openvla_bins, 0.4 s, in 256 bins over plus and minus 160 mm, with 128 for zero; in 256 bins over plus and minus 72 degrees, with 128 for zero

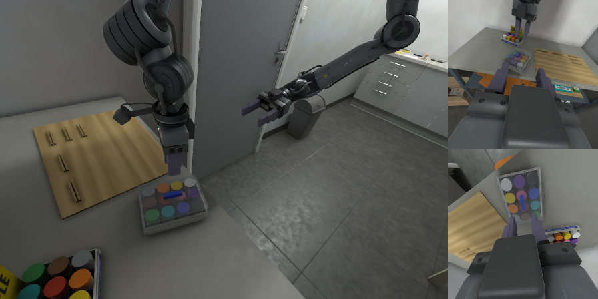R -123 35 490, -14 76 63, 38 63 -68, 32. L 89 -103 641, -76 49 -43, -65 -55 52, 60. Base. Camera 527, 14 -76 -63

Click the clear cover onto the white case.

done
